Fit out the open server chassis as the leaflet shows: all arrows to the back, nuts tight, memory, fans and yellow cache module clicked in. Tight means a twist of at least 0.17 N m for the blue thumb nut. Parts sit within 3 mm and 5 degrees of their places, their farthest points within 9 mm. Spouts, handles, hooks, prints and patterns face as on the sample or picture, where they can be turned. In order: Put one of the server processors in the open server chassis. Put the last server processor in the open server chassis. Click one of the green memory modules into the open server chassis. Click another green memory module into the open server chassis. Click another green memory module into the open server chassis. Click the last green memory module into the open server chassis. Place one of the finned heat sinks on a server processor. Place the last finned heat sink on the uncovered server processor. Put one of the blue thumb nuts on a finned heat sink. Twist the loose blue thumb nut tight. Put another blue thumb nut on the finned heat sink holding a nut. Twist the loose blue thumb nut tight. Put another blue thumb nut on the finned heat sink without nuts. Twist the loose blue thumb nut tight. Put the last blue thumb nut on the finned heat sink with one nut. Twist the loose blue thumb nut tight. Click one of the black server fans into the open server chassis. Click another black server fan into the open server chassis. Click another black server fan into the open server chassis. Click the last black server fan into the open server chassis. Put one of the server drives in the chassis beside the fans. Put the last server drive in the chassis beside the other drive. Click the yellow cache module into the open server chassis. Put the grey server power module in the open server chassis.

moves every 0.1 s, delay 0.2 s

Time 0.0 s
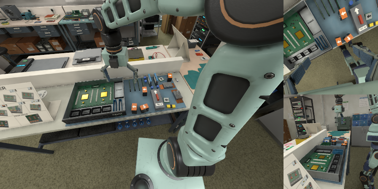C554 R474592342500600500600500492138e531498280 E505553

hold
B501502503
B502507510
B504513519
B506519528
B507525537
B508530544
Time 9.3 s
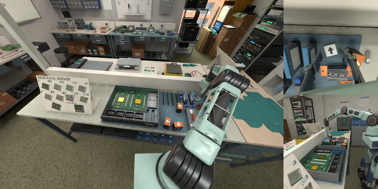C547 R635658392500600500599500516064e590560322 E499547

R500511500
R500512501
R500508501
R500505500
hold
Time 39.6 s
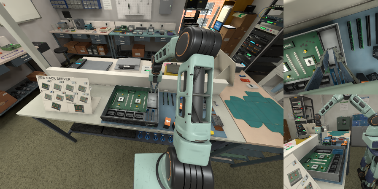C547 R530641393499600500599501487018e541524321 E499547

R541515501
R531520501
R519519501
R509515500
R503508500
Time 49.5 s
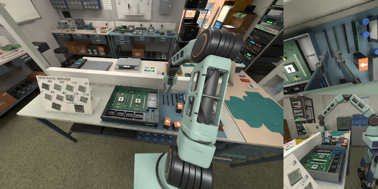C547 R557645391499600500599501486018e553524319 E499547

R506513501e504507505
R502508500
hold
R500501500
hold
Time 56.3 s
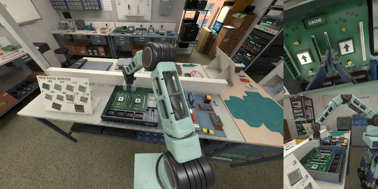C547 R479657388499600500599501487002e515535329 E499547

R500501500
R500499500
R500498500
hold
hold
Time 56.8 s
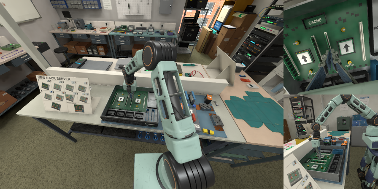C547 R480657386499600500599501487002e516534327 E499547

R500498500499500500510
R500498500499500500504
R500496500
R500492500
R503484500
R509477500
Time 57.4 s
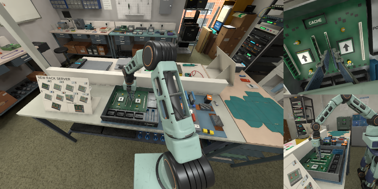C547 R479656386499600500599501487009e516533327 E499547

R518475500
R528477500
R537482500
R545487501
R550492500
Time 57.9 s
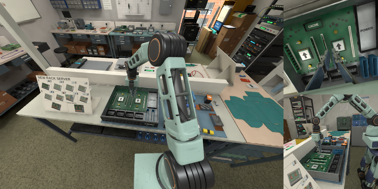C547 R487645386499600500599501487010e521526322 E499547

R552495500e528491494
R553497500
R553499501
R552501500
R552501500
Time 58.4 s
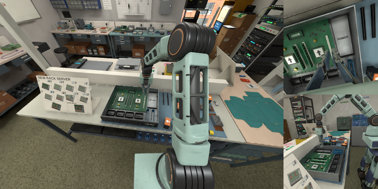C547 R513641386499600500599501487010e535521318 E499547

R552500500
R553500501
R552500501
R553501500
R553501500
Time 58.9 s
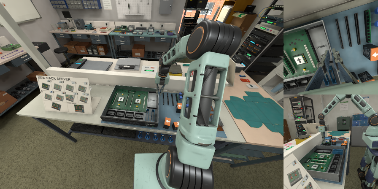C547 R541641386499600500599501487010e548520315 E499547

R552502501
R550505501
R547509501e524510501
R539512500e521511502
R528514500e515511503
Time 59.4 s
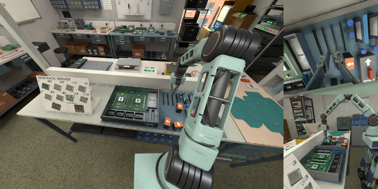C547 R570642386499600500599501487010e560523315 E499547

R517514500501500499500
R508512500
R503507500
hold
hold
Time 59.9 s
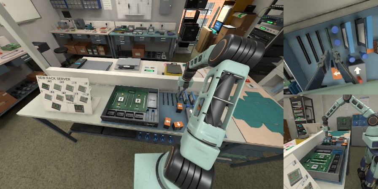C547 R583649386499600500599501487010e568528316 E499547

hold
R500497497500500500508
R500496495
R500499494
R500503495
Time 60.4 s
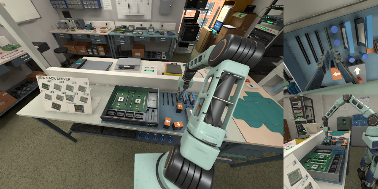C547 R584649385500600500599500487016e568528316 E499547

hold
hold
hold
R501506500
R501513500
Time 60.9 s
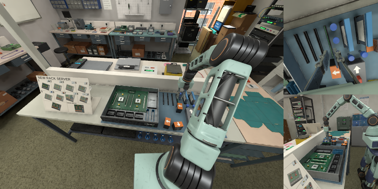C547 R584649384500600500599501487018e568527315 E499547

R500520500
R500523500
R500519500
R500512500
R500505500
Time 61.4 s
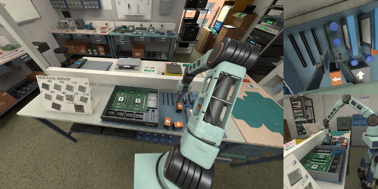C547 R584658384499600500599501487018e569531318 E499547

R500502500
hold
R500500500500500500482
hold
hold
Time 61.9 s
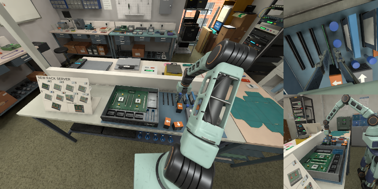C547 R584660384499600500599501487018e569532319 E499547

hold
hold
hold
hold
hold
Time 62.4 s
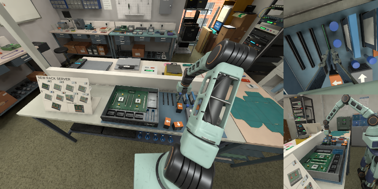C547 R584660384499600500599501487002e569532319 E499547

R500495500
R499487500
R495476499
R491468499
R485467499
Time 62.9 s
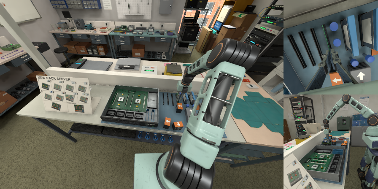C547 R583656384499600500599501487002e569531318 E499547

R479470498
R471475497
R465479496
R458485496
R453489496
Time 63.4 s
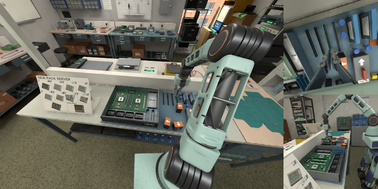C547 R572640383500600501599500487002e562521312 E499547

R450494495
R449498495
R448500495
R448500495e483497501
R448503494
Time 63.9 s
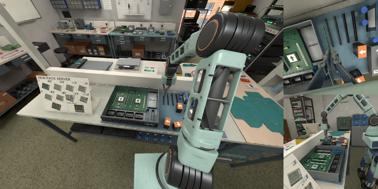C547 R546636380500600500599500487002e550515309 E499547

R449506495
R452510495
R455514495
R464519496
R472523497
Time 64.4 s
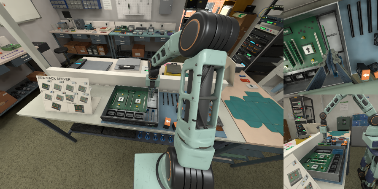C547 R519640378500600500599500487002e539515311 E499547

R481525499
R489524499
R495517499
R499511500
R500505500
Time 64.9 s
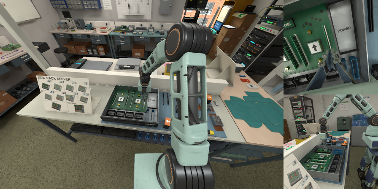C547 R507652376500600499599500487002e532521318 E499547

hold
hold
hold
R500503500
R500507500
R500510500
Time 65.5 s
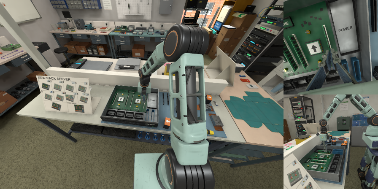C547 R507654377500600500599500487002e531522319 E499547

R501511500
R500514501
R500518501
R500520501
R500521501
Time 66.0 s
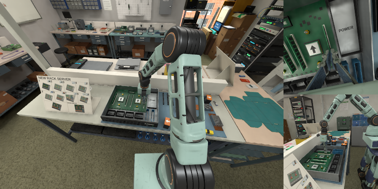C547 R507657377500600502599500487002e530523322 E499547

hold
R500520501
hold
hold
R500516501
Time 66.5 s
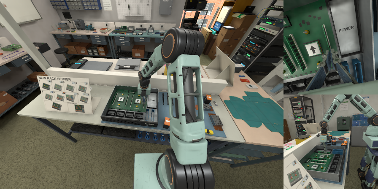C547 R507658378500600501599500487002e530524323 E499547

R500513501
R500507501
R500503500
R500500501
R500498501
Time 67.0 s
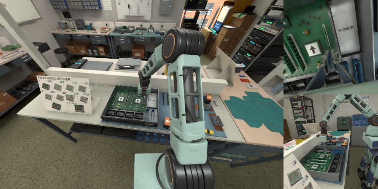C547 R507657377500600500599500487002e531524322 E499547

R500497501
hold
hold
R500497501500500500510
R500497500500500500504
R500495499
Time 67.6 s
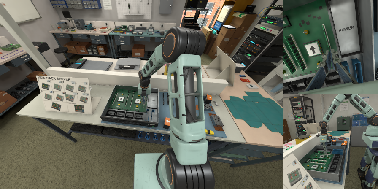C547 R507657376500600500599500487002e531524321 E499547

R501492499
R505484499
R511476497
R520474494500500500540
R530477490499500500540
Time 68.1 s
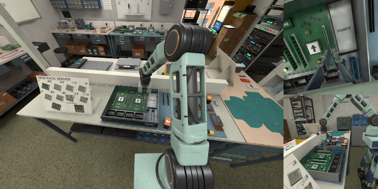C547 R509651376500600500599500487010e532521318 E499547

R539483488499500500540
R547488486500500500540e524488481
R551493485500500500540
R553497484499500500529
R552499485
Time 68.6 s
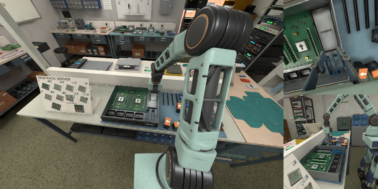C547 R528641370500600500599500487048e541513308 E499547

R553500484
R553500484
R553500484
R553500485
R553500485
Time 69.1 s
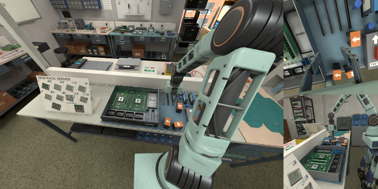C547 R557641361499600500599501487070e552510300 E499547

R552500485
R553500484
R552500484
R552500484
R552501484
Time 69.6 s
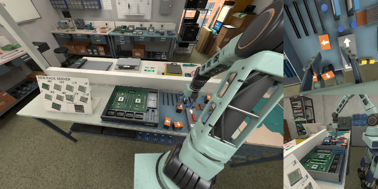C547 R585640353499600500599501487070e562510294 E499547

R553500485
R552500485e525509492
R552501485500499499500
R553502484
R553504484
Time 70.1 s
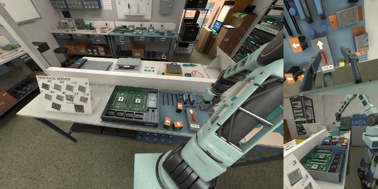C547 R614640344499600500599501487070e574513290 E499547

R550508485
R545513487
R536517490
R525520493
R515518495
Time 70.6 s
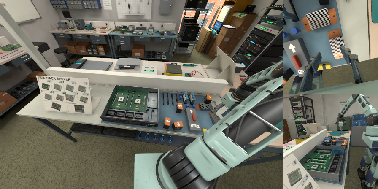C547 R640645336499600500599501488070e588522288 E499547

R506514498
R502508500
hold
R500501500500500500500
hold
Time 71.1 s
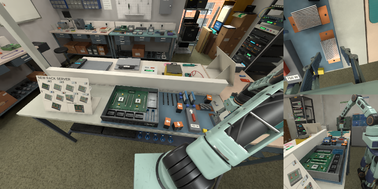C547 R646652334500600500599500488070e594528289 E499547

hold
R499505500
R499511500
R500516500
R500518501
R500515500
R500510500
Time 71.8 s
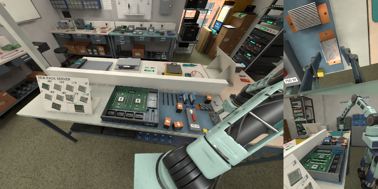C547 R646657334499600500599501488070e596530290 E499547

R500505500
R500503500
hold
hold
R500499500500500500474
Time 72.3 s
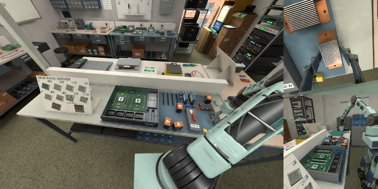C547 R646662334499600500599501488070e598533291 E499547

hold
R500500500
hold
hold
hold
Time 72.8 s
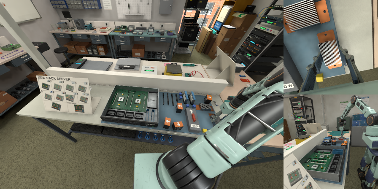C547 R646662334500600500599500488055e597533291 E499547

R500499500
R500494500
R499486500
R495473501
R490464503
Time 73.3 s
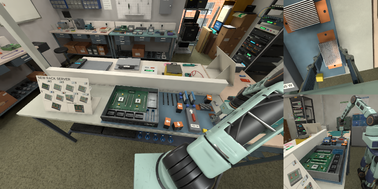C547 R645661334499600500599501488055e597532291 E499547

R483463505
R476468507
R469474509
R463479511
R456485513
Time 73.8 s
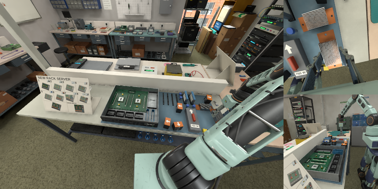C547 R639645336500600500599500488055e588522288 E499547

R452490514
R448495514
R447497514
R446499515e480491502
R446499515
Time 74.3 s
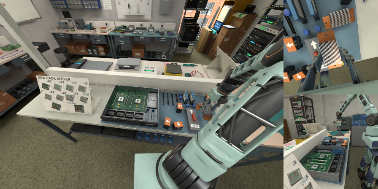C547 R615638343500600500599500488055e574513289 E499547

R447499515
R446499516
R447499515
R447499515
R448499515
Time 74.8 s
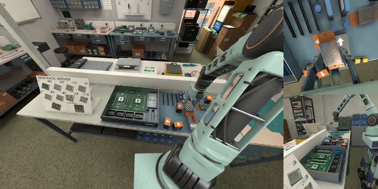C547 R586638352500600500599500488055e562509291 E499547

R447499515
R446499515501501501500
R446499515
R447499515
R448499515
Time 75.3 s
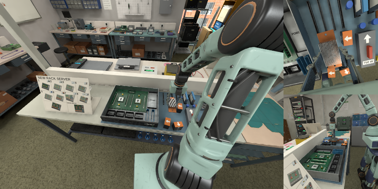C547 R557638360500600500599500487055e552508296 E499547

R447499515
R447499515
R446499514e484509516
R446499515
R447499515
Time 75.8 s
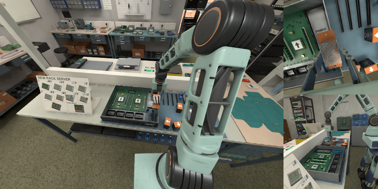C547 R528638368500600500599500487055e541510304 E499547

R447499515
R446499514
R446499515
R448500515
R447500515
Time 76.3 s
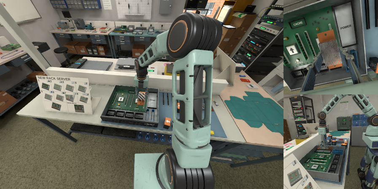C547 R499638377500600499599500487055e530517313 E499547

R447502514
R448504514
R451508514
R456512513
R466517509
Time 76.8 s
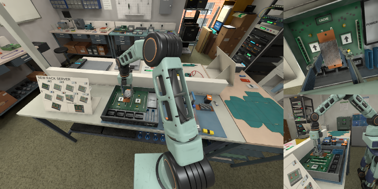C547 R470639385500600499599500487055e515528322 E499547

R478518506
R489515504
R496510502
R500505500
hold
